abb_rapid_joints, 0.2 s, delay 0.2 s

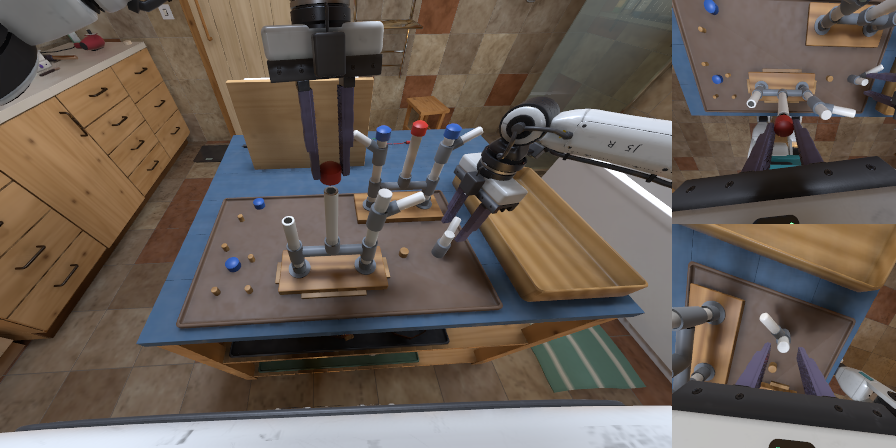R joints 95 55 -102 94 -85 81 -63, 483 -303 122, -2 5 -100, -98 -20 1, 49. L joints 112 7 -89 67 -59 105 -104, 437 -3 336, -20 -4 -98, 19 -98 0, 34. Torso joints 351. Base. Head -2 50. Camera 147 -2 545, 64 -2 -77, -3 -100 0
T_ROB_R: MoveAbsJ [95.3,55.5,-101.7,94.5,-84.8,81.3,-63.2], vmax, fine, tool0;
T_ROB_R: g_MoveTo 48.8;
T_ROB_L: MoveAbsJ [112.1,6.7,-88.9,67.2,-59.3,104.8,-103.7], vmax, fine, tool0;
T_ROB_L: g_MoveTo 34.1;
Set_torso [350.6];
Set_base [0.0,0.0,0.0];
Set_head [-1.9,49.9];

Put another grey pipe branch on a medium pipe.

T_ROB_L: MoveAbsJ [110.8,7.3,-89.3,68.7,-60.0,103.5,-103.4], vmax, fine, tool0;
T_ROB_L: g_MoveTo 24.4;
